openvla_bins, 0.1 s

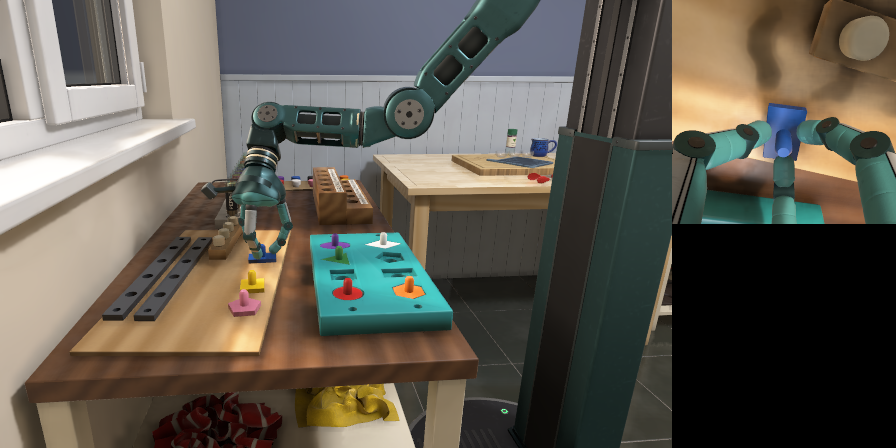R -145 46 897, -1 95 31, 24 -30 92, 26, tips 0 -21 153, 18 11 152, -18 11 153. Base. Camera 1154, 1 -95 -31

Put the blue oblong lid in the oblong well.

128 128 128 128 128 128 34 128 132 128 125 126 128 132 126 128 128 128 128
